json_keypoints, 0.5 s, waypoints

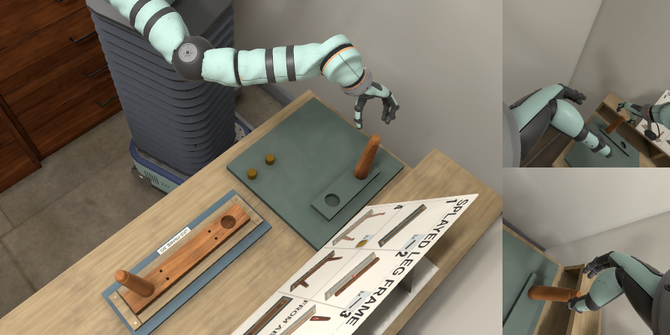R 700 -171 212, 28 -24 -93, 65 76 0, 51, tips 13 7 105, 18 71 106, 3 71 105. L 458 24 353, 48 -79 -39, -80 -57 18, 81, tips 13 10 103, 18 -89 104, 3 -89 105. Camera 769 -854 1012, -25 46 -85, 86 51 2
{"right": {"points": [666.5, -142.4, 324.0, 676.6, -198.2, 212.4, 722.7, -144.2, 212.2], "thumb": [12.9, 7.4, 104.8], "index": [17.8, 71.1, 105.6], "middle": [3.1, 70.9, 105.4]}, "left": {"points": [400.7, 118.7, 400.1, 417.8, -4.7, 362.5, 498.2, 53.0, 344.3], "thumb": [12.7, 10.3, 103.3], "index": [17.8, -89.0, 104.3], "middle": [3.4, -89.5, 105.3]}}

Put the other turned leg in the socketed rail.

{"right": {"points": [686.1, -161.5, 256.5, 697.2, -217.1, 144.9, 743.8, -163.4, 145.5], "thumb": [12.6, 7.9, 104.8], "index": [17.8, 71.3, 105.6], "middle": [3.2, 70.2, 105.4]}, "left": {"points": [400.6, 118.6, 400.0, 417.7, -4.8, 362.4, 498.1, 52.9, 344.3]}}
